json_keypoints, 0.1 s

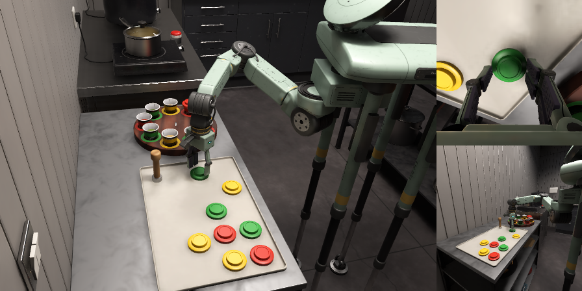R 611 74 842, 0 0 -100, 71 -70 0, 57. Base. Camera 626 1120 1657, -6 -82 -57, -100 4 5
{"arm": {"points": [611.3, 73.9, 961.7, 583.6, 101.3, 841.8, 638.5, 46.9, 841.6]}, "base": [0.0, 0.0, 0.000]}

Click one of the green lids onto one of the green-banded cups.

{"arm": {"points": [611.2, 73.9, 953.4, 583.5, 101.3, 833.4, 638.5, 46.9, 833.3]}, "base": [-0.1, -0.1, 0.000]}
